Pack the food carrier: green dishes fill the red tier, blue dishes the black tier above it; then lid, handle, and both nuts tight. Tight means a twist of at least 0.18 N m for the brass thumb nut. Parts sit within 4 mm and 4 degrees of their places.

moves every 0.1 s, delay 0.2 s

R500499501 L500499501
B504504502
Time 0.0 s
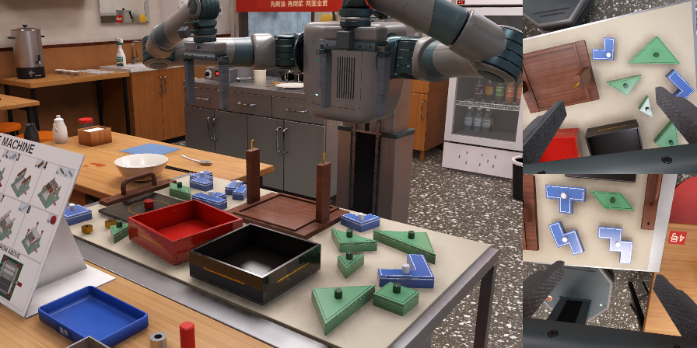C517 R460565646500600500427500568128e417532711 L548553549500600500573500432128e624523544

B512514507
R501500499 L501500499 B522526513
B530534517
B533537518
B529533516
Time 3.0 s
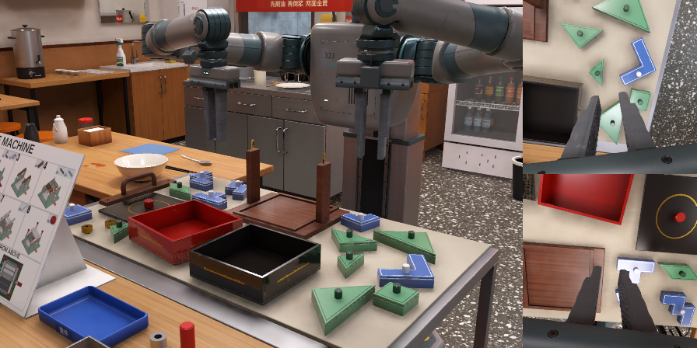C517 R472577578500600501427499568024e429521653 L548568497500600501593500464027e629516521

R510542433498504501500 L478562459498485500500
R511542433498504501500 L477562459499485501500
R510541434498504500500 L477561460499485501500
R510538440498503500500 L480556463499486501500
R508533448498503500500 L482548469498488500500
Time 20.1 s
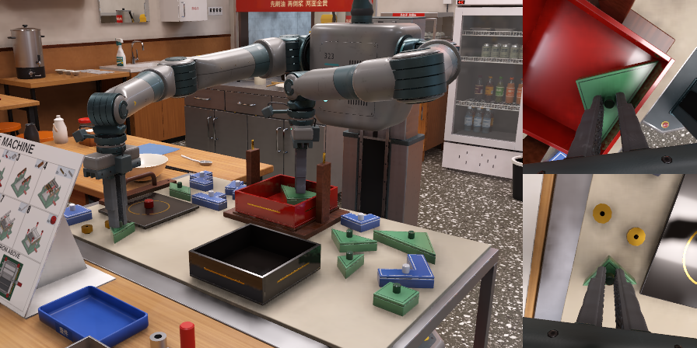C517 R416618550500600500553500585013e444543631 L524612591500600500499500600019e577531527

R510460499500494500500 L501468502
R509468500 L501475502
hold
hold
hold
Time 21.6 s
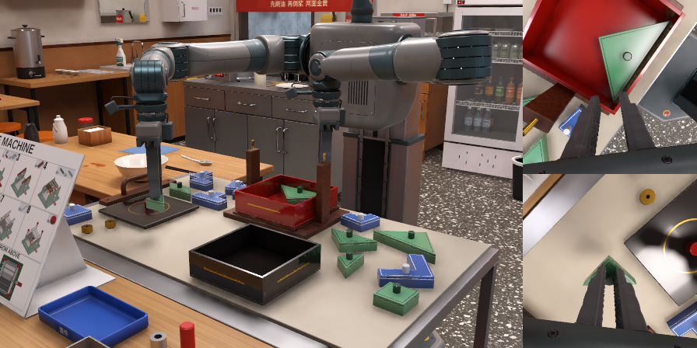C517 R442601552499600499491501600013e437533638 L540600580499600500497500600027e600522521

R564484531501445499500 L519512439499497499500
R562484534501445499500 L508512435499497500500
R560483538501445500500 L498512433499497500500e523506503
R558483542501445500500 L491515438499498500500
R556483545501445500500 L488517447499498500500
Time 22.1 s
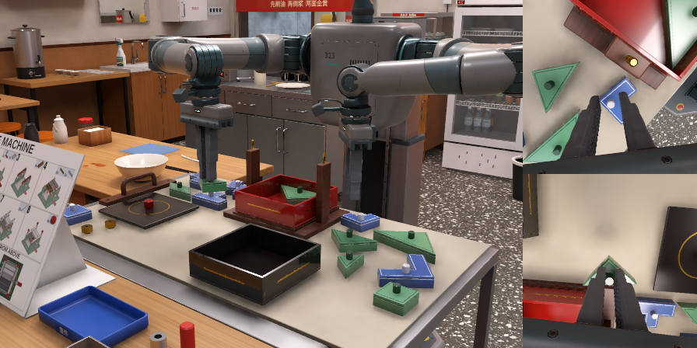C517 R470594563499600499421500561013e435529641 L552606555500600501493499600027e628528520

R554483549501445499500e501490500 L488517462
R552484551501446499500 L490514476
R547492551501449499500 L494508489
R541503549501454499500 L497503497
R531518540501463499500
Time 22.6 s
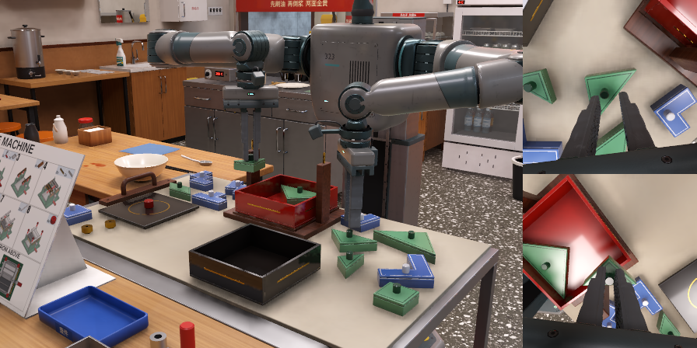C517 R497587584499600499403499476013e435524642 L547614533500600501490499600027e630531520

R522530530501473500500
R513532518501485500500
R506525509501493500500 L499499501
R502514504
hold
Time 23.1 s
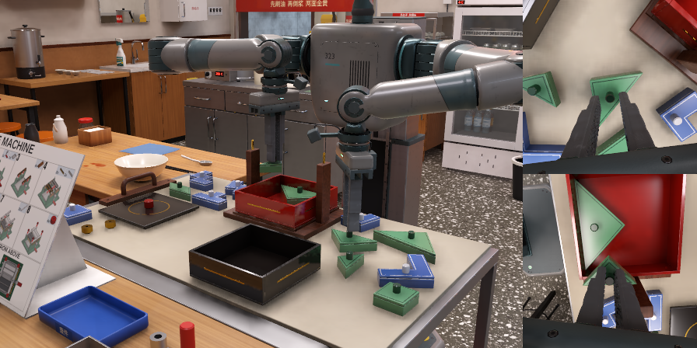C517 R508596597499600500423499436013e436532641 L547614532500600500490500600027e630532520

hold
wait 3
R499499501
R498499501 L499499502
hold
hold
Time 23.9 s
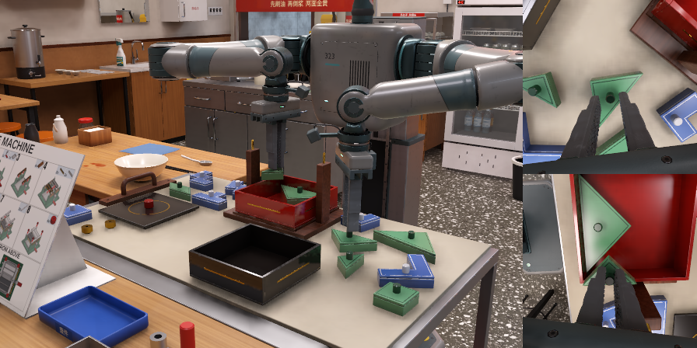C517 R508599598500600500424500435013e435533641 L547614532500600500490500600027e630531520

hold
hold
R500502501 L500503501
R500506501500499500500 L500507501
R500515501 L500511501
R500522501 L500511502
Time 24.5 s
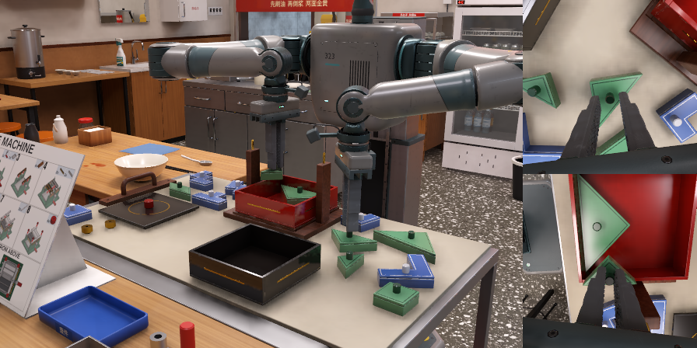C517 R508599598500600500424500435013e435533641 L547614532500600500490500600027e630532520

R500521501 L500508502
R500516502499500500500
R500514503
R500515504
R501515504
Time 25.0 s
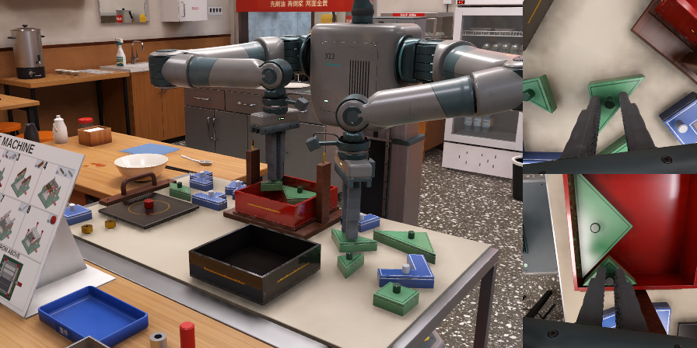C517 R508606597500600500424500435013e435539641 L547619532500600500490500600027e629534520

R501513503
hold
R500503502
hold
hold
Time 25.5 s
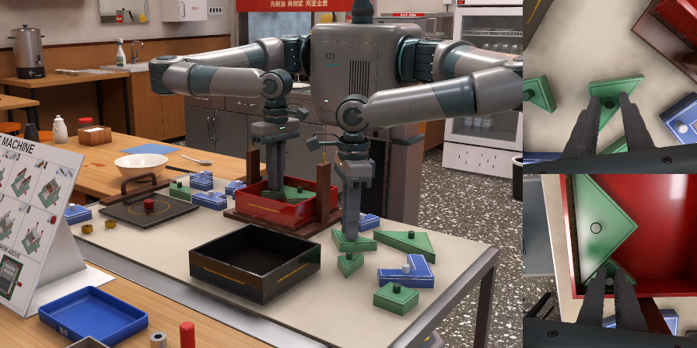C517 R508612598500600500424500435013e435543641 L547619532500600500490500600027e629534520

R500499501500500500514 L500500501500500500473
R500499501500500500506
hold
R500497501 L500498501
R500491502e498490501 L499491502
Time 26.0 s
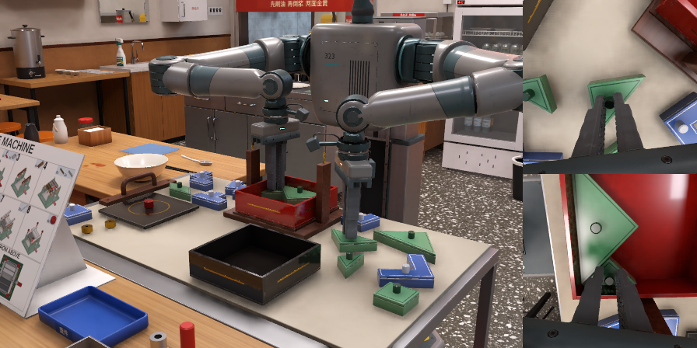C517 R508613598500600500424500435019e435543641 L547619532500600500490500600013e629534520

R500482502e499487500 L498481502
R500472502e500480499 L495467503499501500500
R500468502e499480500 L493461504500502499500
R500475501e499483500 L493468504
L496483503500501500500
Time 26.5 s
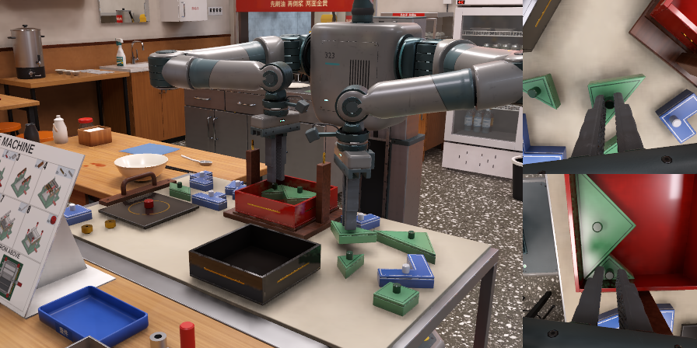C517 R508605598499600500424499435019e435537641 L545610533500600500491500600013e628529520

hold
L500498501
hold
R500498502500500500508 L500498501
R500493502
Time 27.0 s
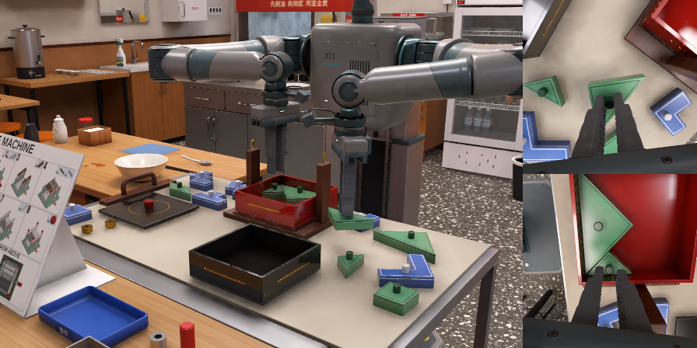C517 R508602598500600500424500435019e435535641 L544606533500600500492500600013e628528520

R500485502 L499497502500501500500
R500470501 L495491506500503500500
R498458502500501500500 L488483512500505500500
R491449504500505500500 L477475522500510499500
R481449508500511499500 L466471531500515499500
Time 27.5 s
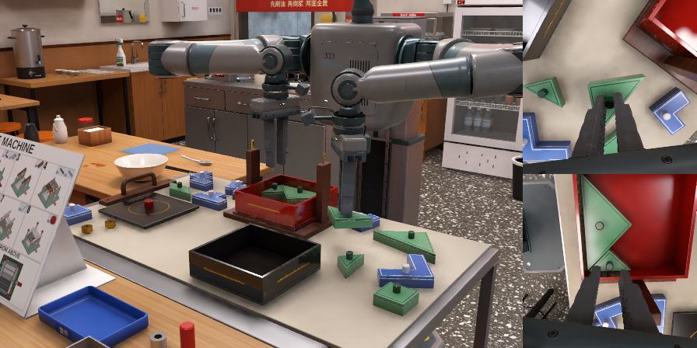C517 R508593598500600500424499435027e435529641 L543604534500600500495500600013e626527520

R466461513500519499500 L455472540500519500500
R453478518500527500500e475487546 L449475546500522500500e438484503
R444502521500533500500e472501554 L445477550500524500500e432484507
R439520522500536500500e471513559 L445478551500524500500e430484512
R438533523501537500500 L445479551500524500500
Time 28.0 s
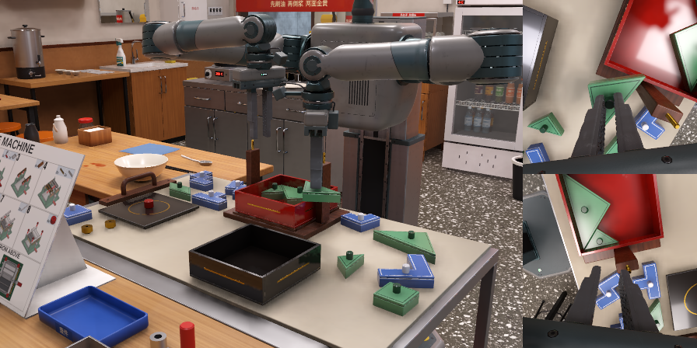C517 R496579603500600500410500455027e430521652 L527594548500600500519500598013e609522520

R438539522501537500500 L446480550500524501500
R439541522501537501500 L449489546500523501500
R439542522500536501500 L455501542500520501500
R440541522500536501500 L465519533500516500500
R441540521500535501500e493521551 L476530523500511501500
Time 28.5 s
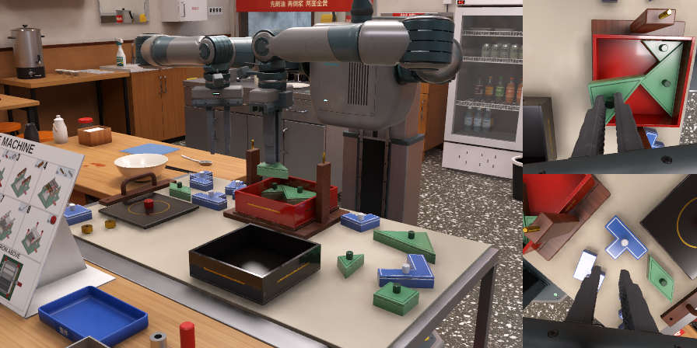C517 R466596613501600500401501515027e418531683 L502587571501600500555500584013e575516529

R447537519500532501500e496516543 L487531512500507501500
R455532516500527501500 L496524505
R468524512500520501500 L500514501
R479516508500513501500
R490508504500507501500
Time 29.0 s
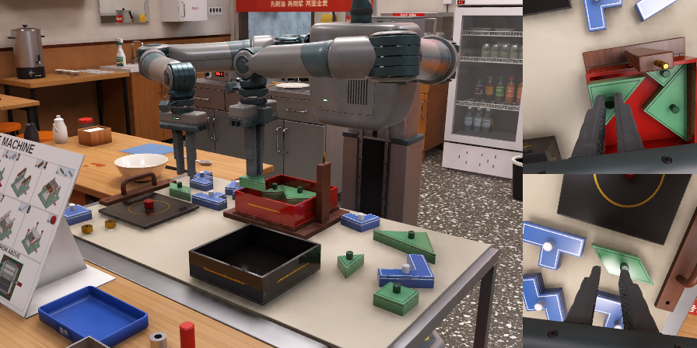C517 R445611621501600500416501555027e416538699 L495598578500600499564500577013e566522532

R496503502
hold
hold
hold
hold
hold
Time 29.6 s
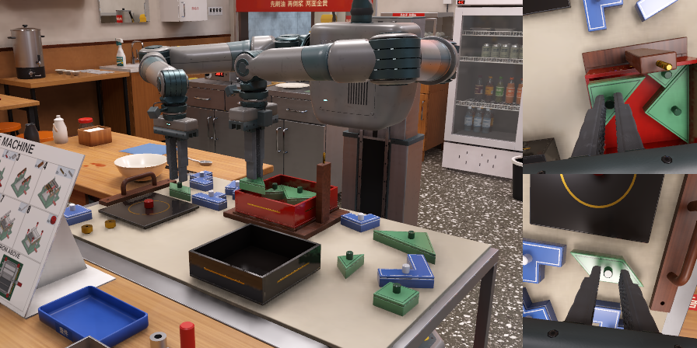C517 R441614622500600500421500562027e416540703 L495599578500600499564500577013e566524532

R503498499 L503498500
hold
R503498499 L503499499
hold
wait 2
R501503500 L502501501
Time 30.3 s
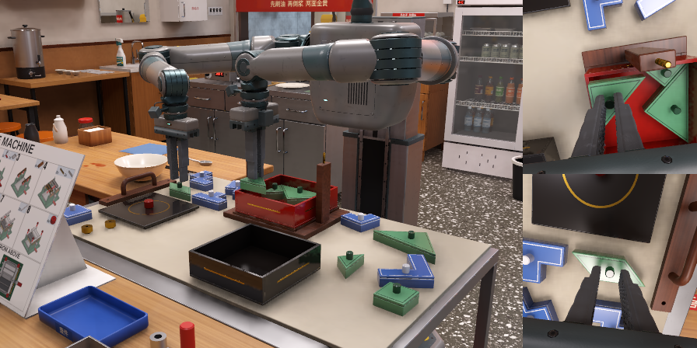C517 R441614622500600500421500562027e416540703 L495599577500600499564500577013e567524532

R501508500499500500500 L502505501
R502512501 L502514501
R502512501 L501521501501500500500
R501508500 L500525501
L499525500e498514500
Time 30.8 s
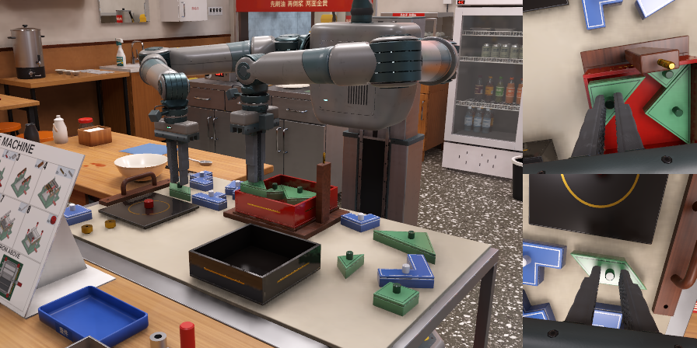C517 R441617622500600500421500562027e416541703 L496602577500600500564500577013e566525532

L499522501
R502499501 L499517501
L499509501
hold
L501500500
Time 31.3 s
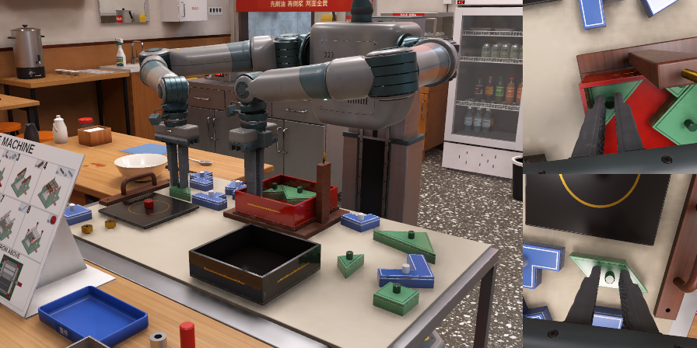C517 R441619622500600499421500562027e416542703 L494612578500600500564499577013e565531532

hold
hold
R501499500500500500473 L502499500500500500514
R501500500 L501498500500500500506
hold
R501499500 L501497500
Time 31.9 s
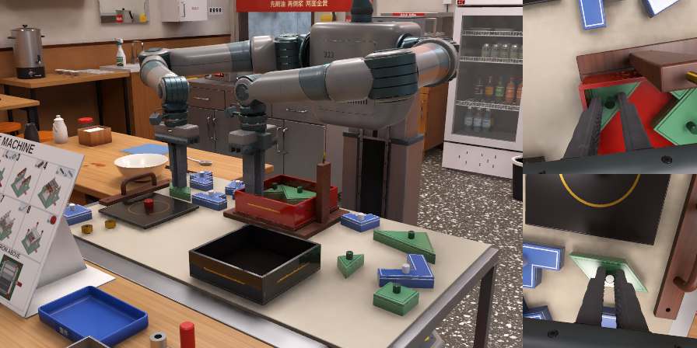C517 R441619622500600499421501562013e416542703 L494613578500600500564500577021e565531532

R502491500 L502491501
R502481500 L502482501
R503467499 L501472501
R503460499 L501467500
R503468499 L501474500
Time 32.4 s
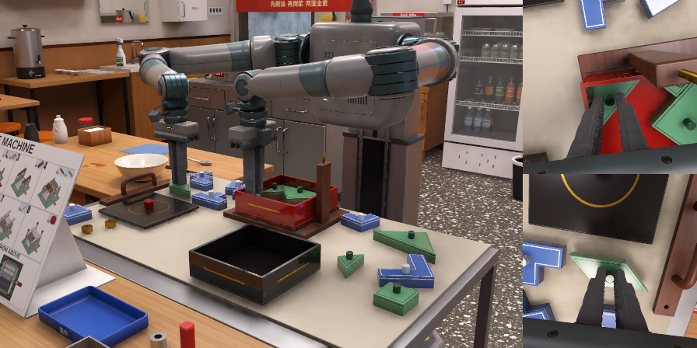C517 R442615622500600500421501562013e416541703 L494609578500600500564499577019e565530532

hold
hold
hold
hold
R510495493 L505498495500500500508
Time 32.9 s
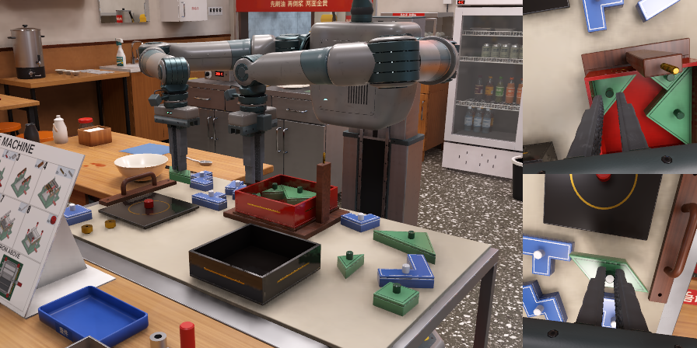C517 R442606622500600500421501562013e416537703 L494602578500600500564500577019e566525532

R520491484 L510498487
R535486472e502493458 L519497472
R545483463 L527498459
R554480456 L534500446e550501480
R559478453500501500500 L539503438500499500500
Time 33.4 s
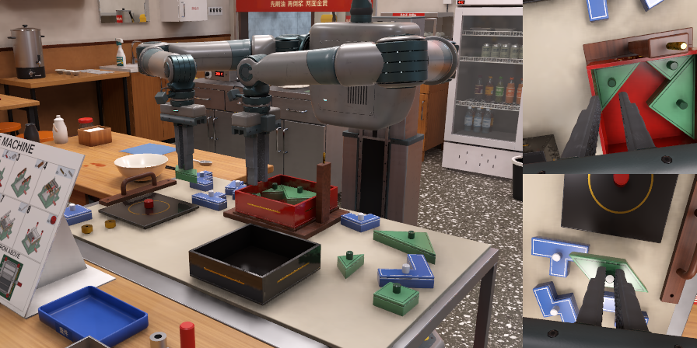C517 R451603613500600500421500562013e417535691 L499601570500600500564500577027e573525529

R561478452 L542505434
R561478451 L544506433499499500500
R561477451 L544506432
R561477451 L544506431499499500500
R561478451500501500500e540484432 L543506431e549506494
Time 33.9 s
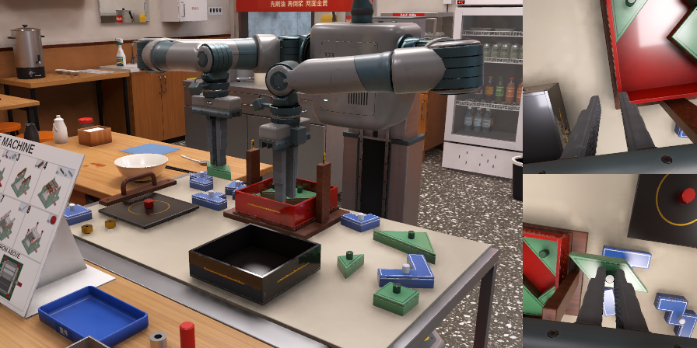C517 R474595594500600500422500563013e422531666 L514603544500600500563500578027e593526522

R560479452 L543505431e544505497
R557487455 L543505432500499500500e540503499
R552498460 L543505432
R541516468 L542506433499499500500
R529529477 L541505433
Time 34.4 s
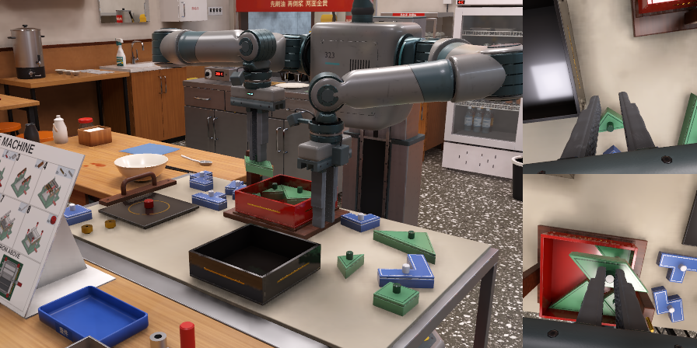C517 R501587571500600501423499563013e443524632 L534606511500600501562499579027e619529519

R516532487 L541505433
R506526495 L541506434499499500500
R501515500 L538509440
L532512449
L523512463
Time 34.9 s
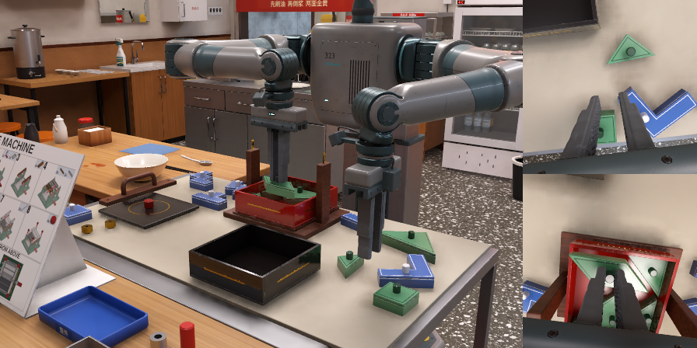C517 R509598564500600500423500563013e449531625 L552610481500600501561499579027e628532520

L515510476
L507506488
hold
hold
hold
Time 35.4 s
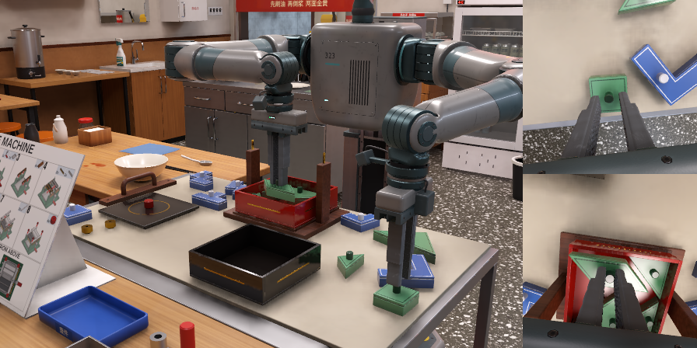C517 R509599564500600500423500563013e449531625 L558614470499600501561500579027e628535520

hold
hold
L499498502
R499499502 L498498503
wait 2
L499498502
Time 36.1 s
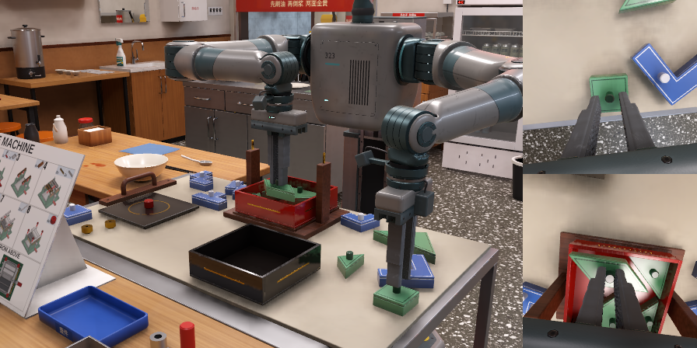C517 R509599564500600500422500563013e449531625 L558614470500600500561500579027e627535520

hold
hold
R499501502 L500503502499499499500
R499505502 L500507502
R499514502 L500511502
R499522501 L500511501e493503499
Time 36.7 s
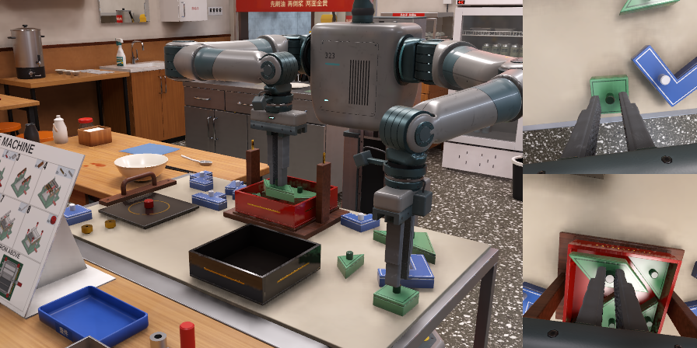C517 R509600564500600500423500563013e449532625 L558615470500600500560500580027e627536520

R499526501 L500508501
R499525501
R499521500
R499517501
R500510501
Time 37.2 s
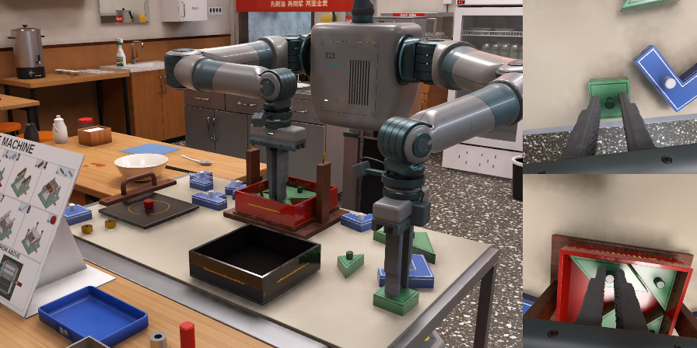C517 R508609564500600500422500563013e449537625 L558619470501600500560500580027e626536520

hold
hold
hold
R500499501500500500514 L500499501500500500473
R500499501500500500506
hold
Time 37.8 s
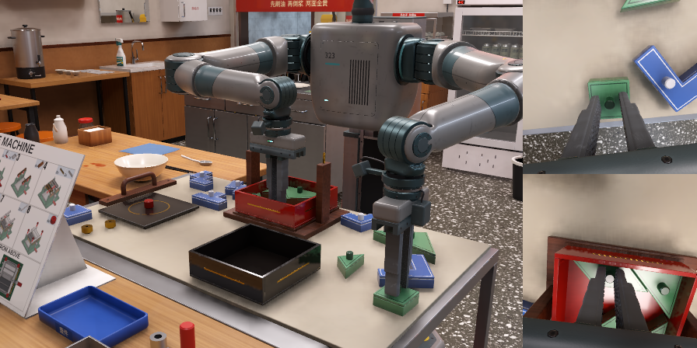C517 R508613564500600500423500563014e449540625 L558619470500600500560500580023e626536520

R500497502 L500498502
R500490502 L500491502
R500482501 L499481503
R500472501 L498467505
R499468502 L497460508500501500500
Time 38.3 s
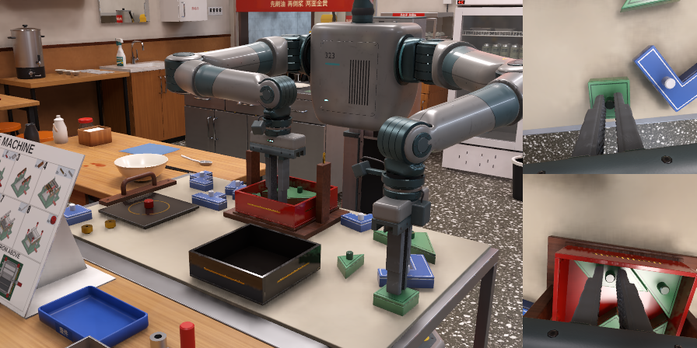C517 R508612564500600500423500563019e449539625 L558618470501600500560500580013e626536520

R500475502 L498468507
R500486502 L499482505
hold
hold
hold
